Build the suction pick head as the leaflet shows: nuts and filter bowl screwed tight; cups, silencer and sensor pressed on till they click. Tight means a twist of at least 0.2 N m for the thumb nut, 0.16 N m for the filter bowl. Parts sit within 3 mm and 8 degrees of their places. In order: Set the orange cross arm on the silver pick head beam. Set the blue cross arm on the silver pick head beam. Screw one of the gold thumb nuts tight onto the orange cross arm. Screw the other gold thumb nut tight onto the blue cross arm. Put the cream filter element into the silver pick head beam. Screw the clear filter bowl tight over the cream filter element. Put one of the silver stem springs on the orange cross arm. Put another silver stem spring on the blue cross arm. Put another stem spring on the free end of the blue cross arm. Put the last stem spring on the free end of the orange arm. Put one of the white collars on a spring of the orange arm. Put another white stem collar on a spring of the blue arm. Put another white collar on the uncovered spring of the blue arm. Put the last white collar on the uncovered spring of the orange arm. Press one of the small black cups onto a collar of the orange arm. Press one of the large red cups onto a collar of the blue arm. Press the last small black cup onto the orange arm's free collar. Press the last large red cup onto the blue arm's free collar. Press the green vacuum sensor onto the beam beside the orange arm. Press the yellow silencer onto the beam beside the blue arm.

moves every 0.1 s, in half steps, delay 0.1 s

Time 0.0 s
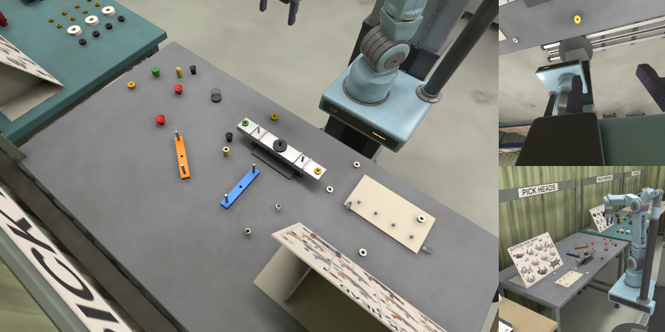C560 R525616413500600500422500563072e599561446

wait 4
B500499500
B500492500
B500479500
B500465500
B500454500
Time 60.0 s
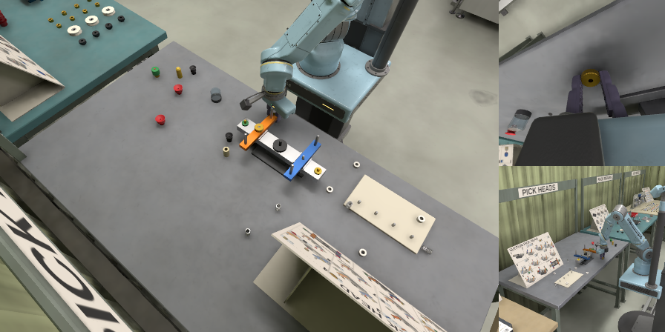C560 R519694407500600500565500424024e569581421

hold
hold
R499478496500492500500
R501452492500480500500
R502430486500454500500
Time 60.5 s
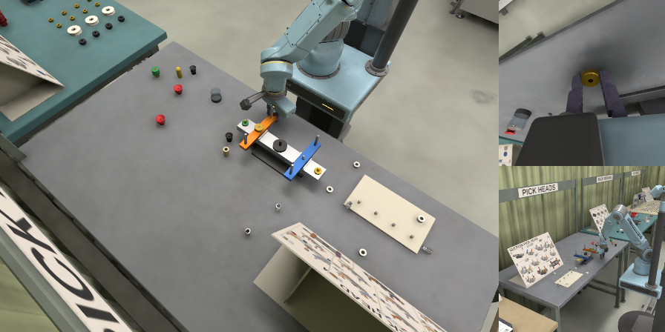C560 R519691407500600500568500427024e571578425

R503420477500432498500
R502416471502422498500
R504418469502418500500
R506424469500416500500
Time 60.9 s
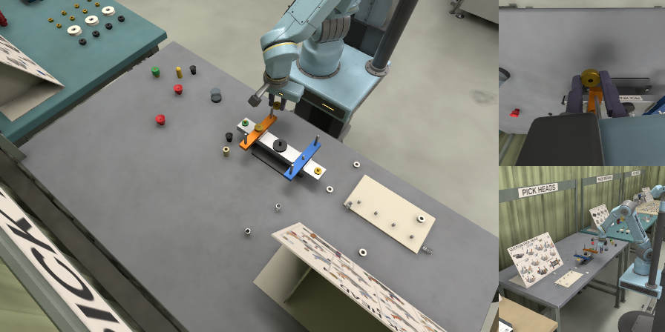C560 R520673402500600500595500470024e570570440

R506434469500418500500
R508454469502418500500
R510476468502418500500
R510494470500418498500
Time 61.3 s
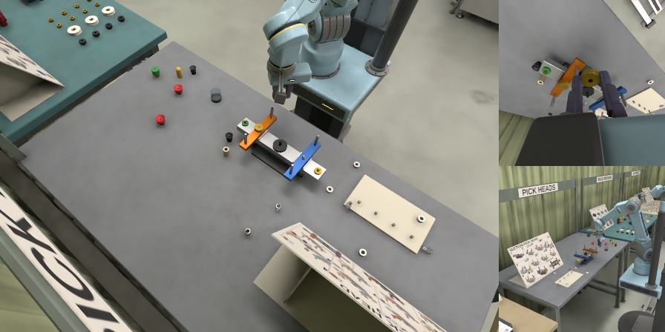C560 R521661395500600500595500532024e567567447

R510500472500418498500
R512504472500418500500
R514504472500418500500
R517504474502418500500
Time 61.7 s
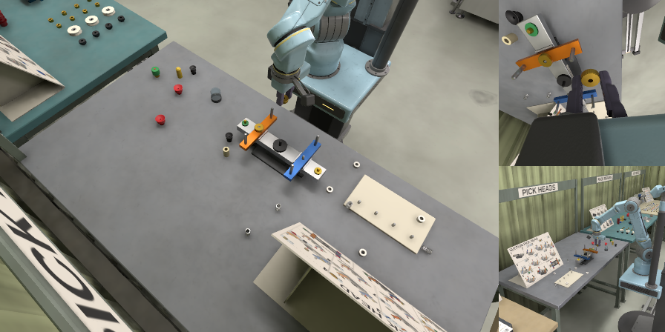C560 R524661389500600500558500581024e565568445

R517504476502416500500
R515506478500416500500
R513506478500418498500
R515504480500418498500
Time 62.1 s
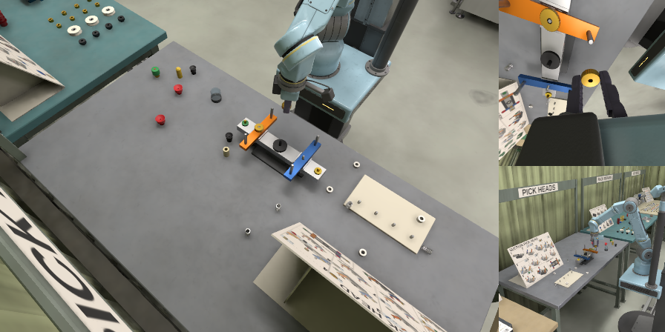C560 R527662384500600500499500600024e563569443

R516504482500420500500
R516504482500418500500
R514504482500418500500
R514504484500418500500
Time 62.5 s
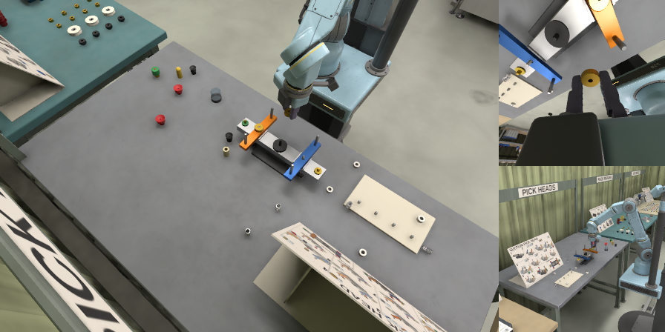C560 R531663380500600500441500581024e561569442

R514504486500416500500
R510504487500418500500
R508504487500420498500e495502493
R508504487500416498500
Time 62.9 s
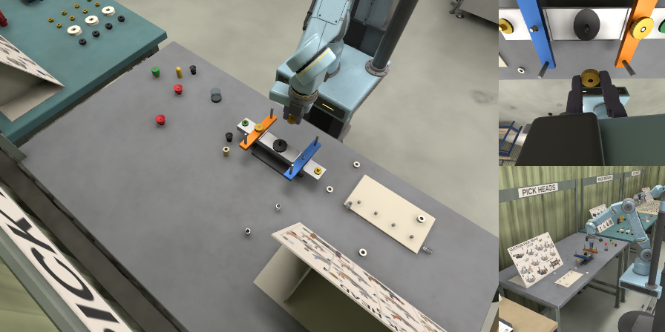C560 R533663377500600500405500530024e559570440

R508506487500416500500
R506504487500418500500
R506504487500418500500
R504504487500418500500
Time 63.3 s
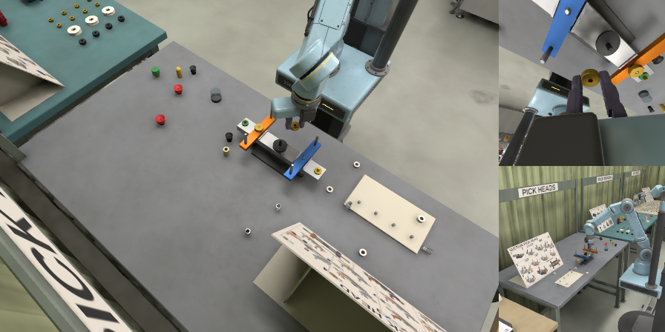C560 R535664374500600500405500469024e556571439

R502504486500416500500
R500504486500418498500
R500504484500418498500
R500504484500420500500
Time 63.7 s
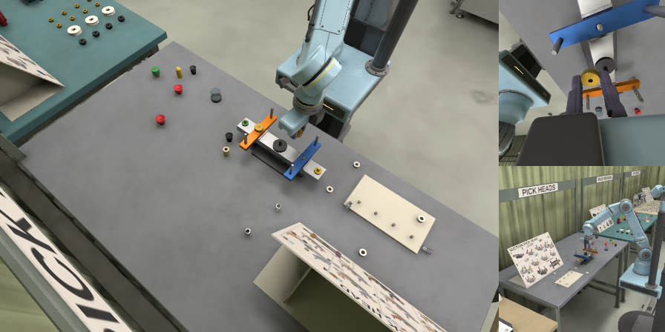C560 R535665371500600500442500419024e552572437

R500504482500416500500
R499506480500418498500
R499504478500418498500
R499504478500418500500e484512486
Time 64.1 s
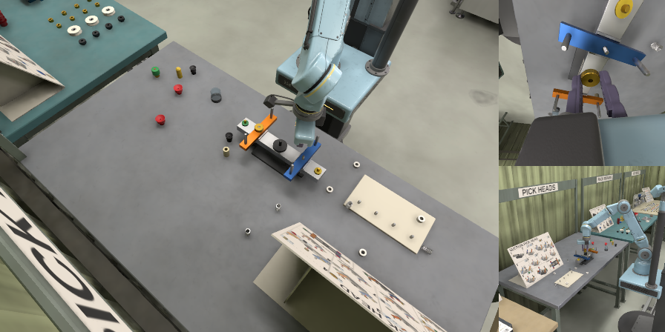C560 R535666366500600500501500400024e547574434

R499506478498418500500e484512484
R501510476500418498500e478516483
R499514474500420498500e475518479
R499516478500432500500
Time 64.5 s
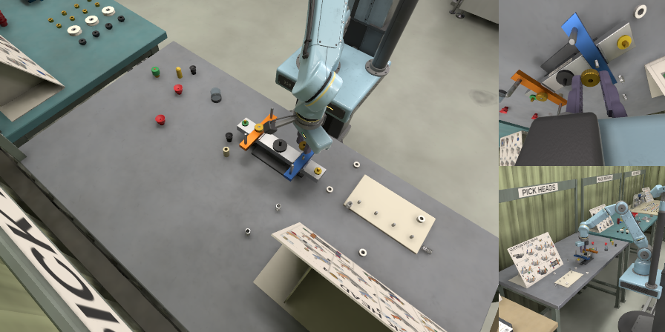C560 R535668361500600500559500419024e543578431

R500514484500448500500
R501508490500472500500
hold
hold
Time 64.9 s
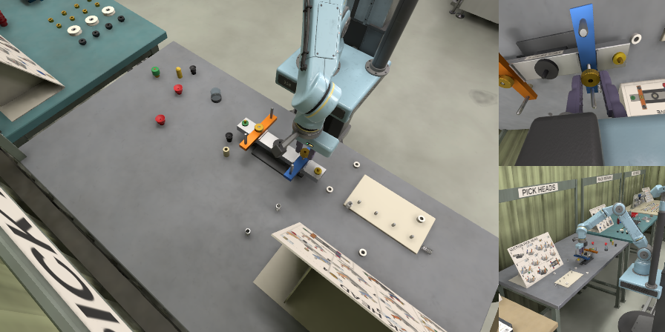C560 R535671358500600500581500442024e541580428

R500500502500500500500
hold
R500504502
R501510504
R500512502
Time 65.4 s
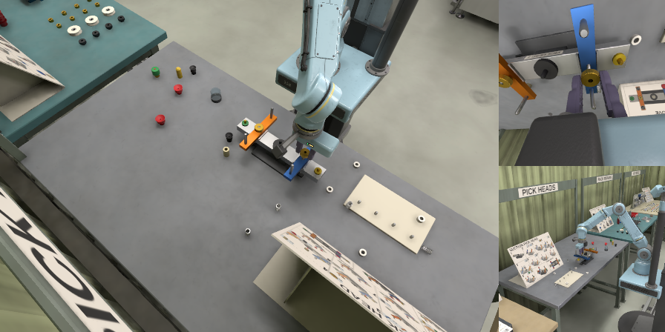C560 R535671359500600500581500442024e541580428

R500512500
R500518500
R500524500
hold
